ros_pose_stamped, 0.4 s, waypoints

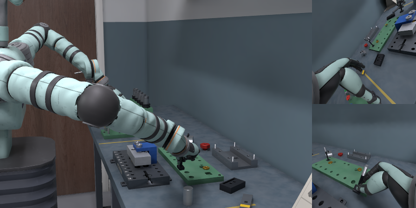R 568 -164 84, -5 67 -74, 100 7 -1, 0, tips 13 28 105, 14 44 106, 6 37 56. L 432 322 152, 0 0 -100, -97 25 0, 79, tips 13 6 104, 20 -85 105, 6 -86 105. Base. Camera 183 -1241 500, 26 94 -20, 96 -27 -1
right_pose: {position: {x: 0.5684, y: -0.1644, z: 0.0844}, orientation: {x: -0.636, y: -0.684, z: -0.241, w: 0.264}}
right_gripper: {position: 0.0000}
right_thumb: {thumb_x: 0.0129, thumb_y: 0.0285, thumb_z: 0.1051}
right_index: {index_x: 0.0137, index_y: 0.0444, index_z: 0.1057}
right_middle: {middle_x: 0.0055, middle_y: 0.0368, middle_z: 0.0559}
left_pose: {position: {x: 0.4321, y: 0.3219, z: 0.1523}, orientation: {x: 0.611, y: -0.792, z: 0.001, w: 0.002}}
left_gripper: {position: 0.0794}
left_thumb: {thumb_x: 0.0132, thumb_y: 0.0065, thumb_z: 0.1043}
left_index: {index_x: 0.0204, index_y: -0.0853, index_z: 0.1049}
left_middle: {middle_x: 0.0055, middle_y: -0.0856, middle_z: 0.1053}
base: {forward: 0.0000, left: 0.0000, turn_left: 0.000}

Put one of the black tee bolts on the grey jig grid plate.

right_pose: {position: {x: 0.5582, y: -0.1630, z: 0.0907}, orientation: {x: -0.635, y: -0.685, z: -0.245, w: 0.259}}
right_gripper: {position: 0.0003}
right_thumb: {thumb_x: 0.0139, thumb_y: 0.0366, thumb_z: 0.1030}
right_index: {index_x: 0.0137, index_y: 0.0423, index_z: 0.1047}
right_middle: {middle_x: 0.0055, middle_y: 0.0368, middle_z: 0.0558}
left_pose: {position: {x: 0.4222, y: 0.3225, z: 0.1565}, orientation: {x: 0.611, y: -0.792, z: 0.005, w: -0.002}}
left_gripper: {position: 0.0797}
left_thumb: {thumb_x: 0.0133, thumb_y: 0.0064, thumb_z: 0.1044}
left_index: {index_x: 0.0201, index_y: -0.0859, index_z: 0.1047}
left_middle: {middle_x: 0.0055, middle_y: -0.0851, middle_z: 0.1052}
base: {forward: -0.0229, left: 0.0005, turn_left: 0.001}
